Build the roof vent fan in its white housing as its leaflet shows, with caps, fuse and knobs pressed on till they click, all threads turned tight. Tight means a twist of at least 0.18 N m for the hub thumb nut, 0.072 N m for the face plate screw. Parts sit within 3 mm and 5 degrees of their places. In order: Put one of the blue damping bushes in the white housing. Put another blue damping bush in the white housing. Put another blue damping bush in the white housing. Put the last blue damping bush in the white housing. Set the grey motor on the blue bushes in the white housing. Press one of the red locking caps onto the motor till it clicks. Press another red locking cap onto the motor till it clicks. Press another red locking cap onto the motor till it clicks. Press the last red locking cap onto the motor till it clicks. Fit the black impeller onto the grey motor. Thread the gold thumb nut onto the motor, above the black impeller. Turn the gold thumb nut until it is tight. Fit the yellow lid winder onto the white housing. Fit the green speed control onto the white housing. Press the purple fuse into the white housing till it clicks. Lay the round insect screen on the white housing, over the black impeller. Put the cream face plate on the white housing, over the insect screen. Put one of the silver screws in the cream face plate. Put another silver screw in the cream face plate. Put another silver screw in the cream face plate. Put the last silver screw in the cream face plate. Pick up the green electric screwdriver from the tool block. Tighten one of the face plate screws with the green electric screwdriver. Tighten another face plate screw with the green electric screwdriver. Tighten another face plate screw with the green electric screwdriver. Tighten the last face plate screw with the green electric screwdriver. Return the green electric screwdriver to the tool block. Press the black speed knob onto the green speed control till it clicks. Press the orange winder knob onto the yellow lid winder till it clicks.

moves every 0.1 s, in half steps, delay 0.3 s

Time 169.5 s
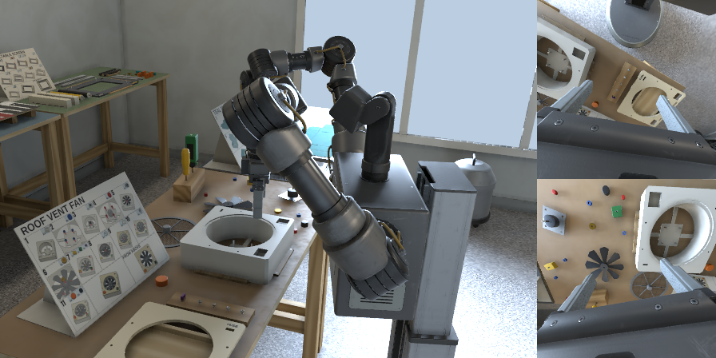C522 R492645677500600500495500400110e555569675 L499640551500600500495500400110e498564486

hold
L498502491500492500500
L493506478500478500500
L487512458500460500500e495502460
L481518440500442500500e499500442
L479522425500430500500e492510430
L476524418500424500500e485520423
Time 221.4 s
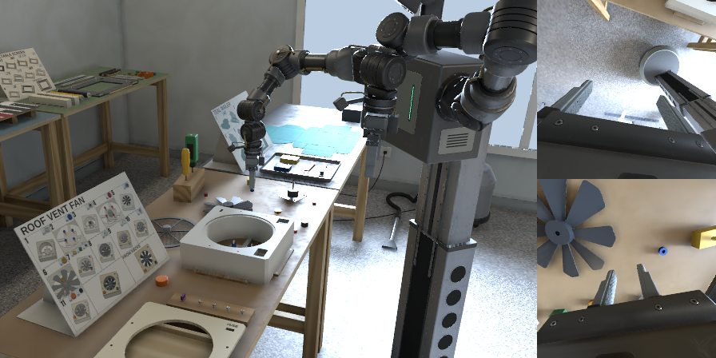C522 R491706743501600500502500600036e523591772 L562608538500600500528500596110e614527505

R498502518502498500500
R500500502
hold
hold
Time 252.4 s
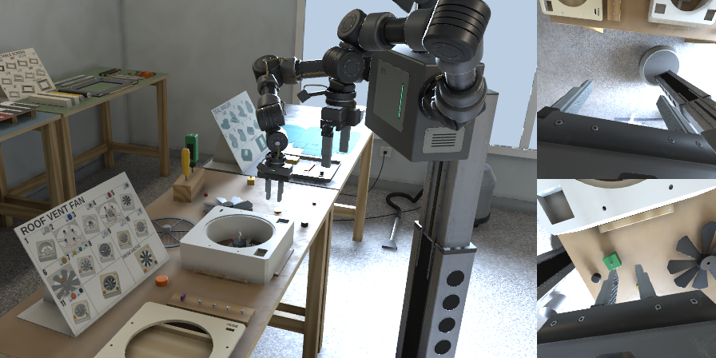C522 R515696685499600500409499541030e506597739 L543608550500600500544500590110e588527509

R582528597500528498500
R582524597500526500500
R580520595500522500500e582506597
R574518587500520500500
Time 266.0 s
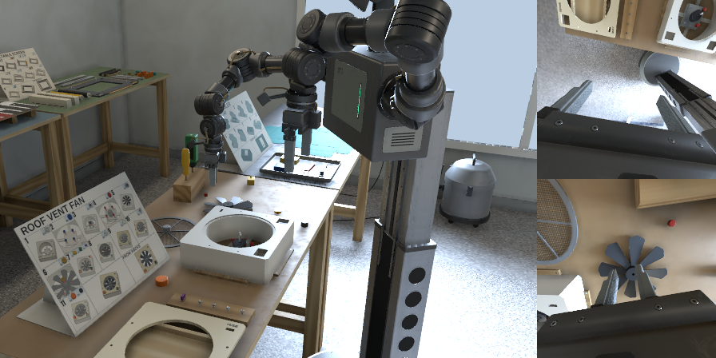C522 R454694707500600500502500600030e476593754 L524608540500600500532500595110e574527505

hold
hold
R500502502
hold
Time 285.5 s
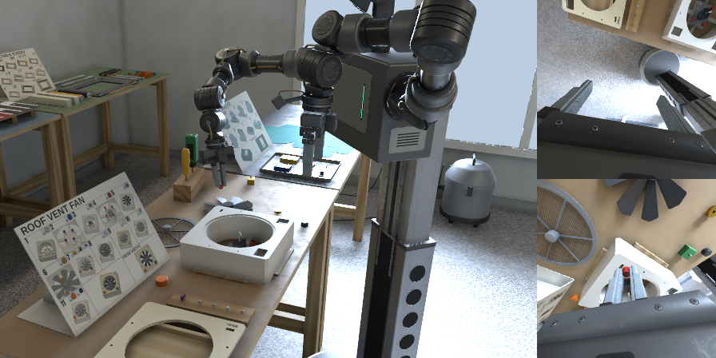C522 R467682670518596479577500563013e464592735 L529608537500600500528500596110e580527504

R517550393500414502500e492518325
R514552395500414502500e509514323
R511554400500418502500e525516323
R510556412500426502500
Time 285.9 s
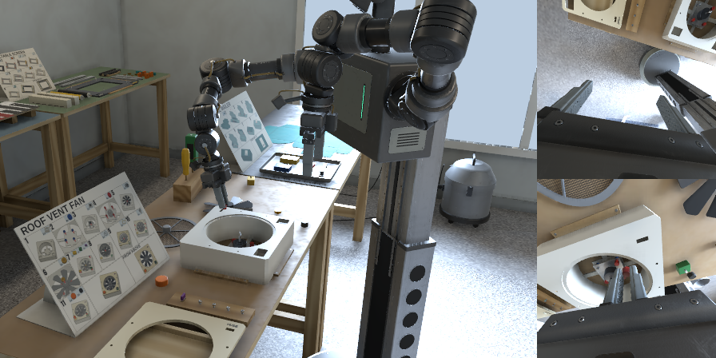C522 R472691647527596494525499597013e458597700 L529608537500600500528500596110e580527504

R508552438498448500500
R503546470498472501500
R500528492
hold
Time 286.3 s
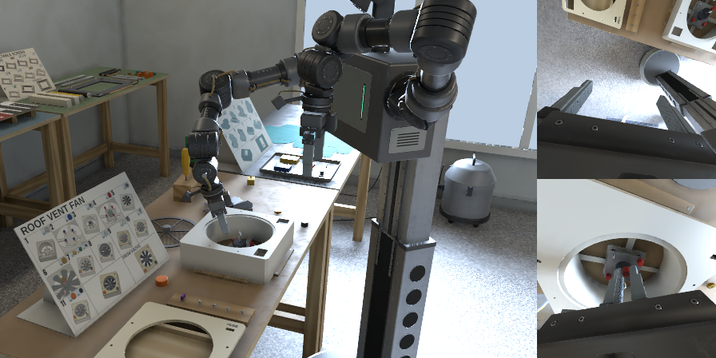C522 R474702627526596509470499596013e465601669 L529608537500600500528500596110e580527504

R498500501500500500500
hold
hold
hold
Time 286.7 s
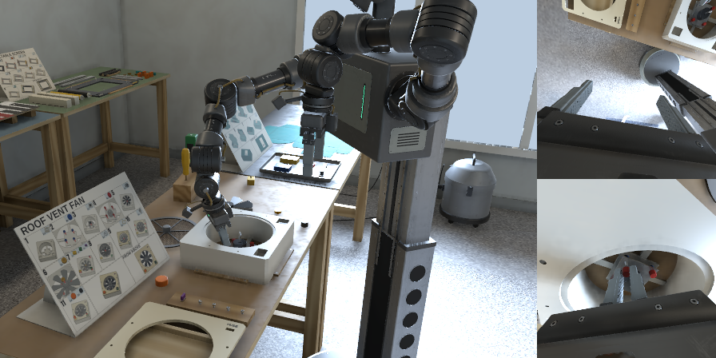C522 R474707625525596510463500593013e467603666 L529608537500600500528500596110e580527504

R501502502
R501506502
R501510502
R502510500
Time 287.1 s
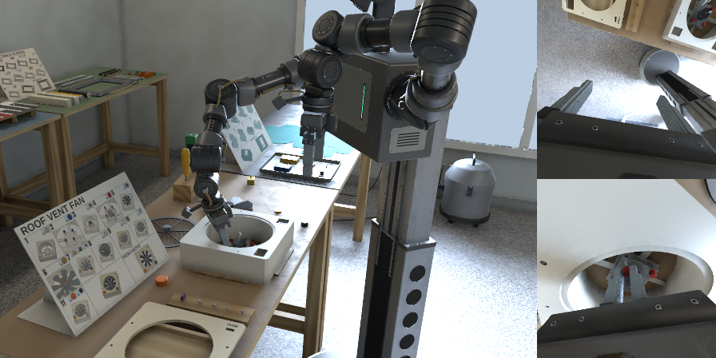C522 R474707625525596510463500593013e467603666 L529608537500600500528500596110e580527504

R502510500
R502510500
R500512500
R500510500
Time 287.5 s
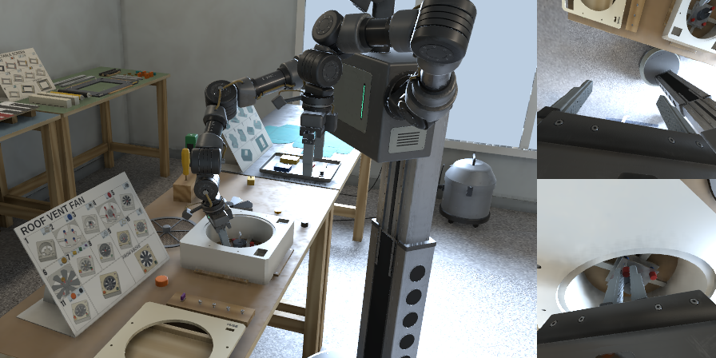C522 R474709625525596510463500593013e467605665 L529608537500600500528500596110e580527504

R500510500
R500510500
R500508500
hold
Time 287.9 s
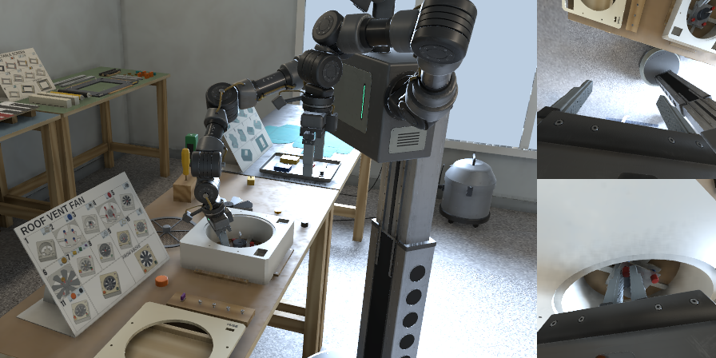C522 R474711625525596510463500593013e468606665 L529608537500600500528500596110e580527504

R500500500
hold
hold
hold
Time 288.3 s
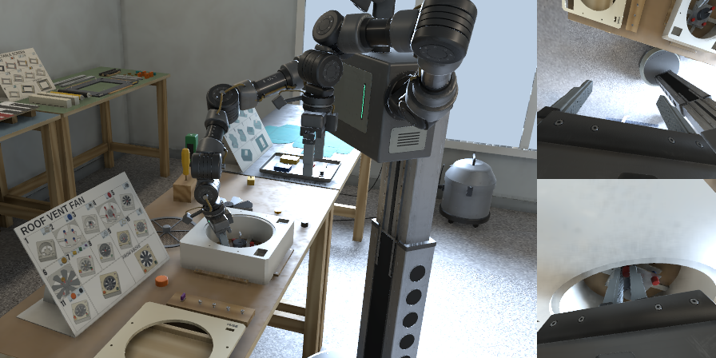C522 R474712625525596510463500593013e468607665 L529608537500600500528500596110e580527504

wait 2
R500510500
R500518500
R500518500
hold
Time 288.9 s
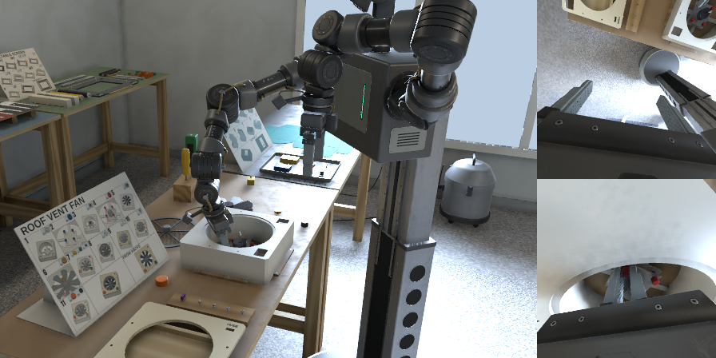C522 R474712625525596510463500593013e469607665 L529608537500600500528500596110e580527504

R500506500
R500498500
R500496500
hold
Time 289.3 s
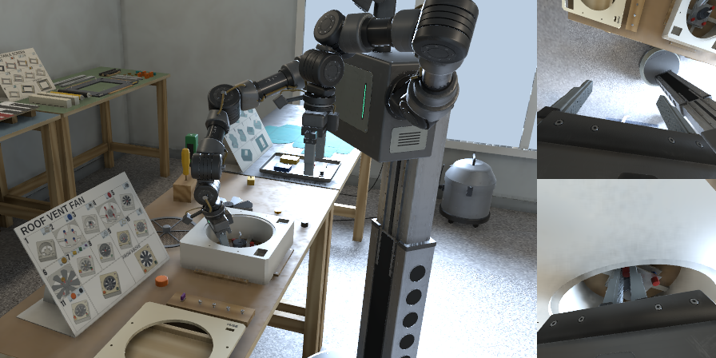C522 R474713625525596510463500593013e469607664 L529608537500600500528500596110e580527504

hold
hold
hold
R500500500
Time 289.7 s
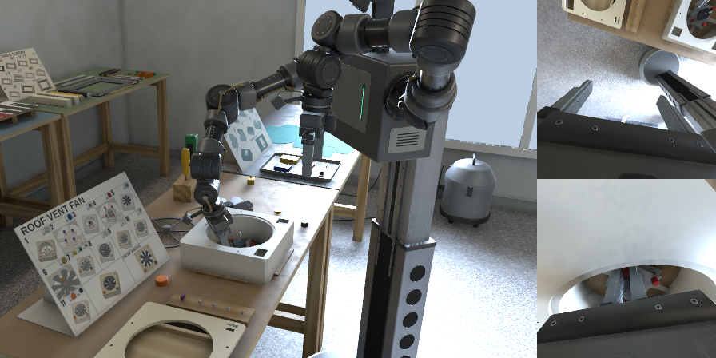C522 R474713625525596510463500593013e468607665 L529608537500600500528500596110e580527504

hold
hold
hold
R500500500500500500511
hold
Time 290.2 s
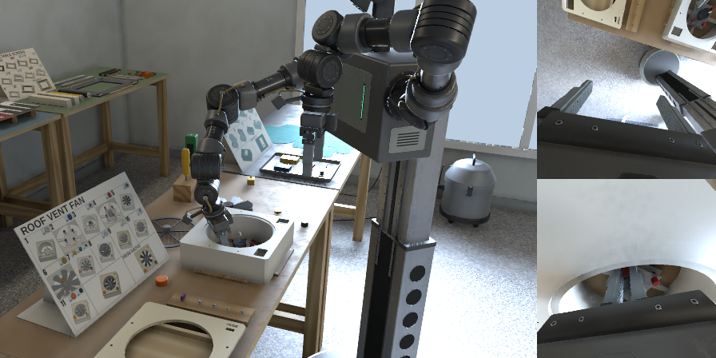C522 R474713625525596510463500593013e469607665 L529608537500600500528500596110e580527504

hold
hold
R501490502
R501470504
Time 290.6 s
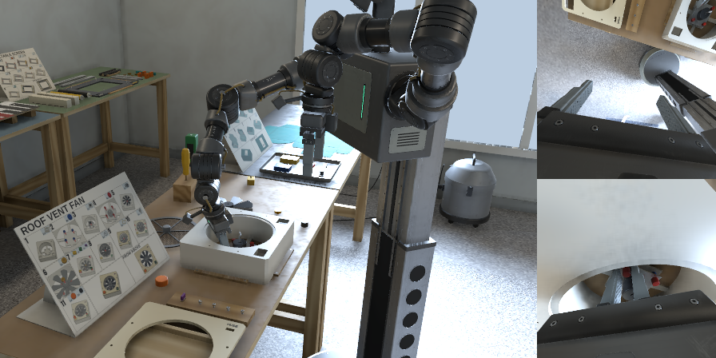C522 R474713625525596510463500593024e469607665 L529608537500600500528500596110e580527504

R501446515500500500530
R501426539
R503418566
R503424593500502502500
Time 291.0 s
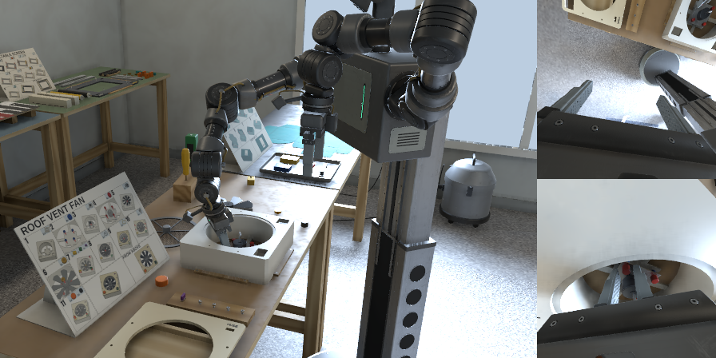C522 R474709625525596510463500593030e466603668 L529608537500600500528500596110e580527504

R500438613499502504500
R499456625497500505500
R497474627496500507500e490468631
R493494628496500509500e500478630
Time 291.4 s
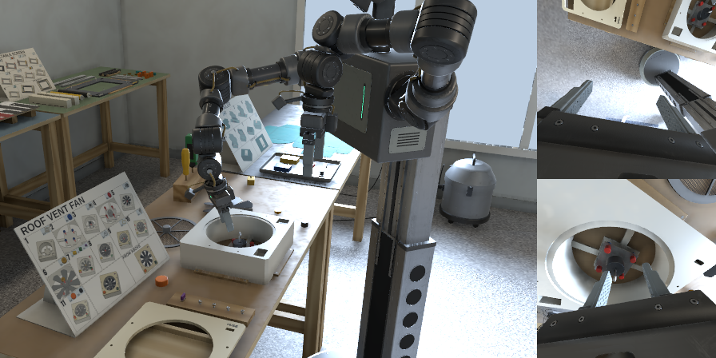C522 R475693640523597510464500593054e459592688 L529608537500600500528500596110e580527504

R491508627495500511500
R487522626494500515500
R486532628494500517500
R485538624494500517500
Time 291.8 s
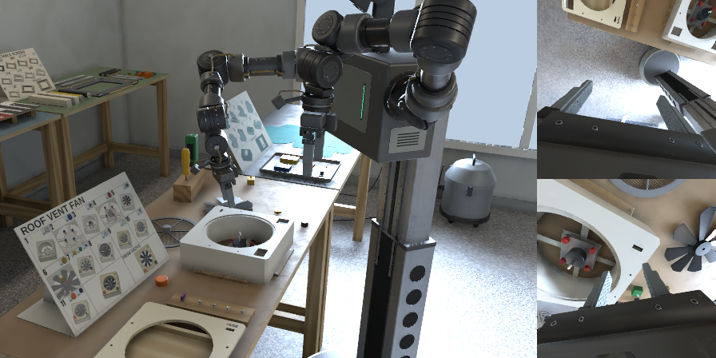C522 R474689666517598506464500593054e458587716 L529608537500600500528500596110e581528504

R486538622494500515500
R489534617497500512500
R494526605498500510500
R496516579
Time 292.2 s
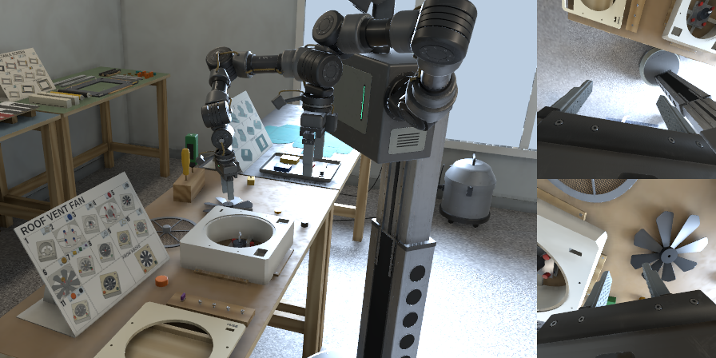C522 R471695692506600502464500593054e467591743 L529608537500600500528500596110e581528504

R498508553
R499504522
hold
hold
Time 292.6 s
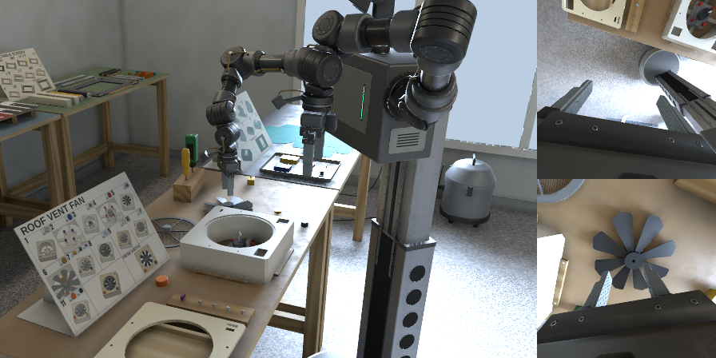C522 R469700711500600500464500593054e477591759 L529608537500600500528500596110e581528504

hold
R502520499
R502540499
R503556497
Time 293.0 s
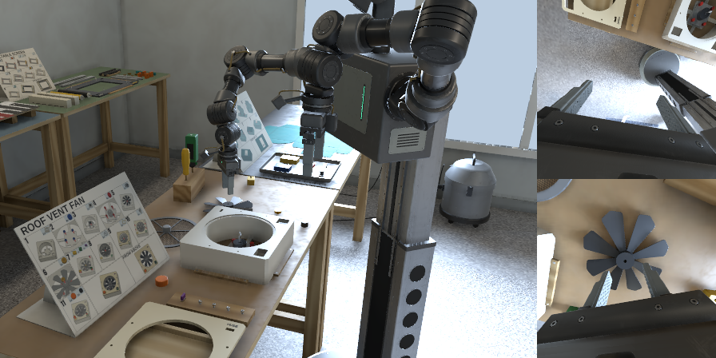C522 R469701713500600500464500593054e478592759 L529608537500600500528500596110e581528504

R501558496
R500550498
R500536500
hold
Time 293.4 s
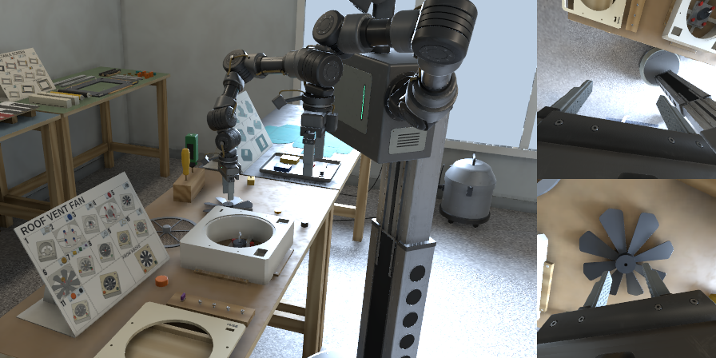C522 R470709712500600500464500593054e476598756 L529608537500600500528500596110e581528504

R502504500
hold
R500500500500500502460
R500500500500500502460
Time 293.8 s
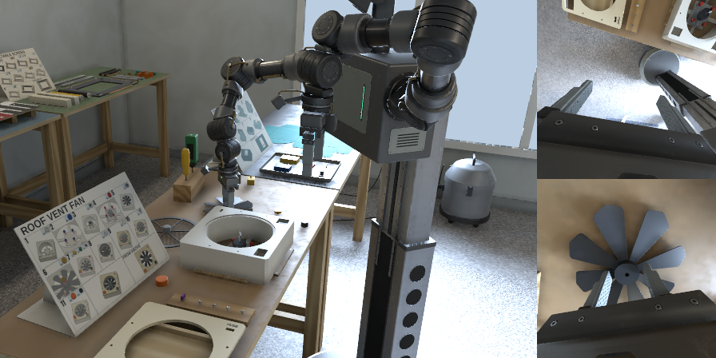C522 R470715712500600500464500593054e476601754 L529608537500600500528500596110e581528504

R500500500500500500460
R500500500500498500460
R500500500500498500490
R500500500500500500490
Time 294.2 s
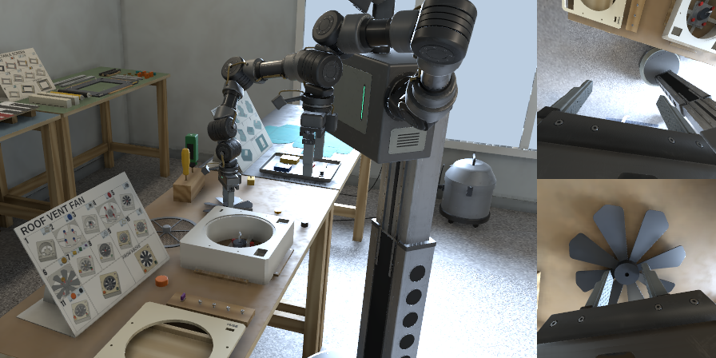C522 R470715712499600500464500593040e476601755 L529608537500600500528500596110e581528504

R500500500500500500490
hold
hold
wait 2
R502500500500500500515
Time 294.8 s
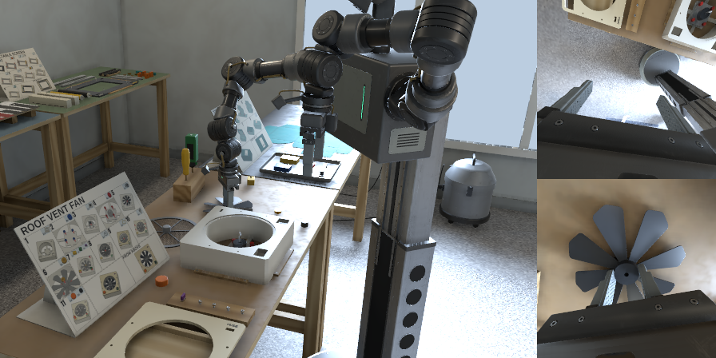C522 R470715712499600500463500593039e476601755 L529608537500600500528500596110e581528504

hold
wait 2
R500492500
R498476500
R498458500
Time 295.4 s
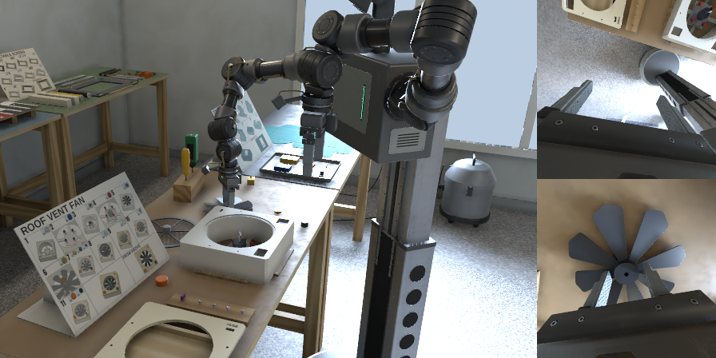C522 R470715712499600500463500593054e476601755 L529608537500600500528500596110e581528504

R500442500
R502440500
R500450498
R500470500
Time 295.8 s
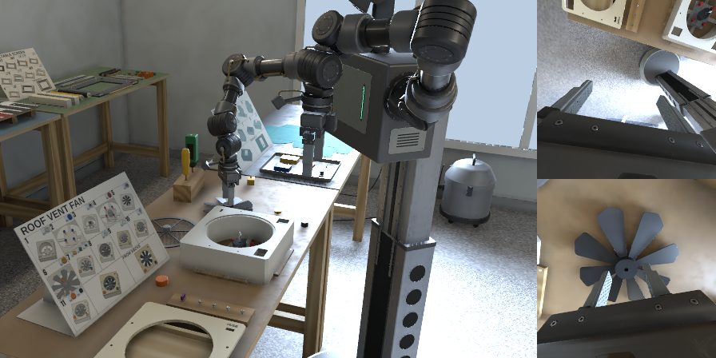C522 R470708712499600500463500593054e477596758 L529608537500600500528500596110e581528504

R500486500
hold
hold
hold
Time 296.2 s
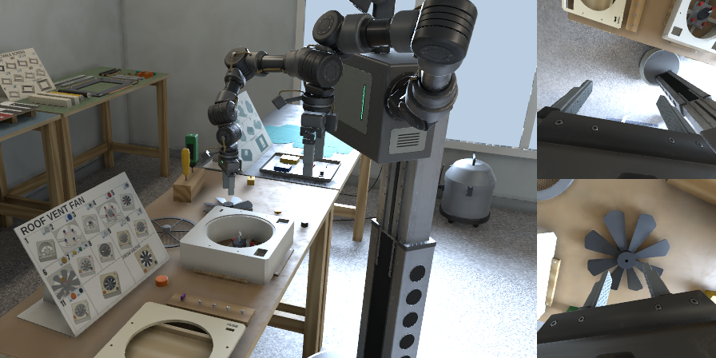C522 R470700712499600500463500593054e478592760 L529608537500600500528500596110e581528504

R500522498
R500544498
R500558500500500498500
R500558500
